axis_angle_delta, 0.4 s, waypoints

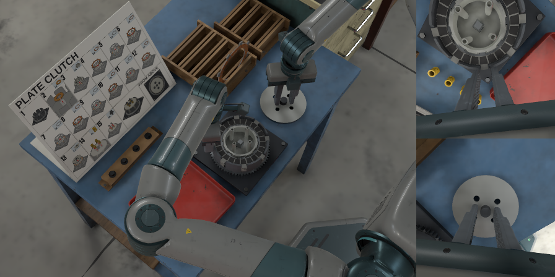R 514 -179 807, 0 0 -100, -70 -71 0, 32. L 583 90 849, 0 0 -100, -72 69 0, 22. Camera 191 574 2140, 28 -34 -90, -77 -63 0

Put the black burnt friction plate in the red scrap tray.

right position: 1.6 -0.7 7.0; rotation: -0.51 -0.49 0.71 12.4
left position: 0.0 -0.1 1.1; rotation: -0.36 -0.93 -0.08 0.1; gripper: 1.0
